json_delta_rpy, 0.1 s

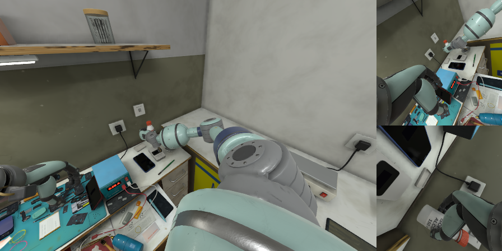R 675 -536 131, 43 -87 -25, 86 48 -18, 40, tips 15 16 124, 20 73 126, 3 71 125, -12 68 122. L 483 -64 299, 0 1 -100, -67 75 0, 45, tips 15 -17 124, 24 -76 125, 6 -77 125, -10 -40 66. Camera 96 -76 655, 42 -71 -56, -85 -52 1

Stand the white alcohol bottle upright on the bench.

{"right": {"position": {"x": 8.1, "y": -10.7, "z": -13.0}, "rotation": {"roll": -0.1, "pitch": 0.0, "yaw": -1.6}, "grip": 0.27}, "left": {"grip": 0.46}}
